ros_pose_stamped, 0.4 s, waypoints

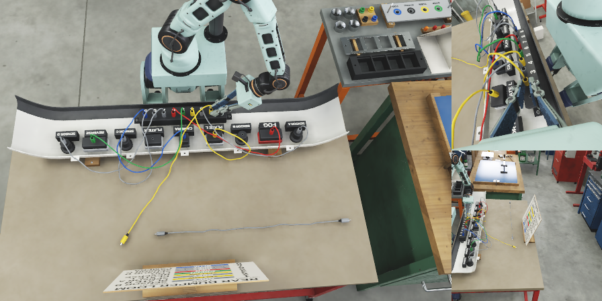R 213 119 86, 0 -71 -70, -100 0 0, 13. Base. Camera 963 35 1397, -41 7 -91, 7 100 5
pose: {position: {x: 0.2129, y: 0.1187, z: 0.0858}, orientation: {x: 0.650, y: -0.653, z: 0.274, w: 0.274}}
gripper: {position: 0.0133}
base: {forward: 0.0000, left: 0.0000, turn_left: 0.000}

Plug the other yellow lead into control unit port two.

pose: {position: {x: 0.2129, y: 0.1189, z: 0.0743}, orientation: {x: 0.652, y: -0.654, z: 0.272, w: 0.272}}
gripper: {position: 0.0000}
